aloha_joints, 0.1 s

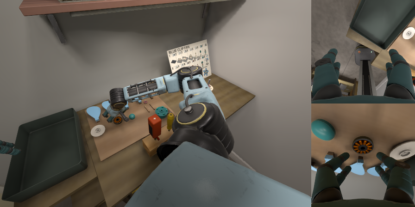R joints 51 73 -71 111 49 -61 -30, 512 -362 859, 46 -11 -88, 24 97 0, 60, tips 19 -38 131, 19 38 131, -19 38 131, -19 -38 131. L joints 106 18 -92 77 -76 96 -31, 510 46 1079, 0 0 -100, 0 -100 0, 112, tips 19 66 131, 19 -66 131, -19 -66 131, -19 66 131. Torso joints 700. Base. Head -62 45. Camera 92 -73 1402, 33 -62 -71, -88 -47 0
[1.849, 0.310, -1.605, 1.338, -1.326, 1.681, -0.535, 1.00, 0.019, 0.066, 0.131, 0.019, -0.066, 0.131, -0.019, -0.066, 0.131, -0.019, 0.066, 0.131, 0.895, 1.283, -1.233, 1.930, 0.847, -1.060, -0.523, 0.54, 0.019, -0.038, 0.131, 0.019, 0.038, 0.131, -0.019, 0.038, 0.131, -0.019, -0.038, 0.131, 0.700, 0.000, 0.000, 0.000, -1.081, 0.784]

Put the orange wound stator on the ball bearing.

[1.849, 0.310, -1.605, 1.338, -1.326, 1.681, -0.535, 1.00, 0.019, 0.066, 0.131, 0.019, -0.066, 0.131, -0.019, -0.066, 0.131, -0.019, 0.066, 0.131, 0.928, 1.286, -1.270, 1.928, 0.856, -1.054, -0.521, 0.54, 0.019, -0.038, 0.131, 0.019, 0.038, 0.131, -0.019, 0.038, 0.131, -0.019, -0.038, 0.131, 0.700, 0.000, 0.000, 0.000, -1.081, 0.784]
